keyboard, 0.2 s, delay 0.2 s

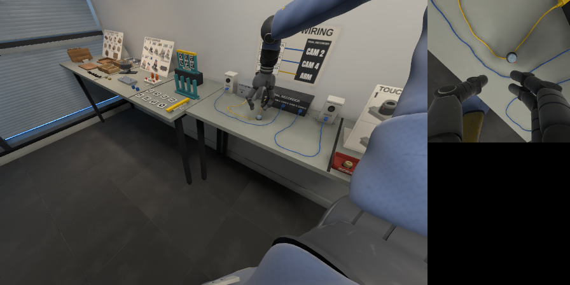R 241 435 765, -1 100 0, 98 1 18, 44, tips 0 -34 177, 15 32 178, -15 32 179. Base. Camera 548, 0 68 74, 100 0 0

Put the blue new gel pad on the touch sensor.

> d6 f16 w15 q7
